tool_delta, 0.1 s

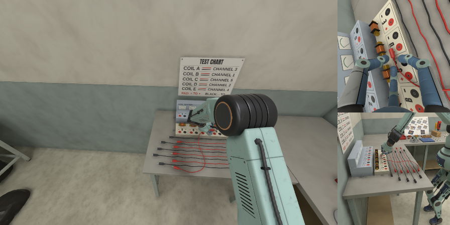R 294 618 528, 60 74 31, -66 68 -34, 24, tips 0 -20 146, 18 10 146, -17 9 146. Base. Camera 691, 0 66 75, 100 0 0

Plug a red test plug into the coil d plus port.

R494494511500498498485t500504499i495497498m505497498 B500500500
